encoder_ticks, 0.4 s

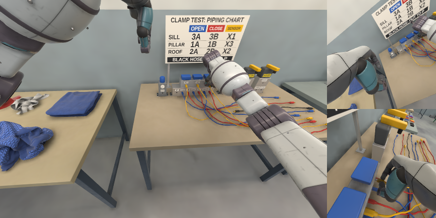R joints 95 28 -41 57 22 -100 109, 984 -415 95, 29 17 -94, -7 -98 -20, 0, tips 25 42 133, 27 70 136, 9 56 80. L joints 122 29 -56 113 67 -115 70, 655 22 429, 0 0 -100, -100 0 0, 13, tips 24 -34 133, 26 -81 135, 8 -55 93. Torso joints 418. Base. Head -4 40. Camera 227 -6 530, 76 -5 -64, -7 -100 0
3129,2367,1579,2700,2295,909,3282,0,25,42,133,27,70,136,9,56,80,3433,2373,1416,3335,2809,741,2847,13,24,-34,133,26,-81,135,8,-55,93,418,0,0,2048,2002,2503

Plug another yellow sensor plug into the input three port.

3132,2364,1578,2692,2294,912,3281,0,27,55,127,30,57,128,9,56,79,3432,2373,1416,3334,2809,741,2846,13,24,-34,134,26,-81,135,8,-55,93,418,0,0,2048,2002,2503
